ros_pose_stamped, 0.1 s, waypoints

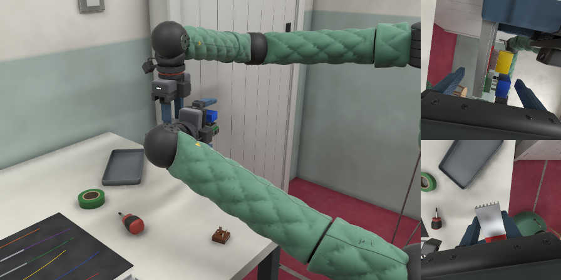R 858 -186 155, 0 0 -100, -64 -77 0, 44. L 777 -129 166, -60 -79 -14, -11 -8 99, 105. Camera 963 734 516, -20 -89 -41, -98 22 0
right_pose: {position: {x: 0.8575, y: -0.1856, z: 0.1551}, orientation: {x: 0.940, y: -0.341, z: 0.001, w: 0.000}}
right_gripper: {position: 0.0436}
left_pose: {position: {x: 0.7765, y: -0.1286, z: 0.1664}, orientation: {x: 0.710, y: -0.253, z: -0.196, w: 0.627}}
left_gripper: {position: 0.1055}

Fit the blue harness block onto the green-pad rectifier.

right_pose: {position: {x: 0.8566, y: -0.1859, z: 0.1566}, orientation: {x: 0.941, y: -0.338, z: 0.000, w: 0.000}}
right_gripper: {position: 0.0336}
left_pose: {position: {x: 0.7725, y: -0.1315, z: 0.1668}, orientation: {x: 0.669, y: -0.241, z: -0.233, w: 0.663}}
left_gripper: {position: 0.0795}
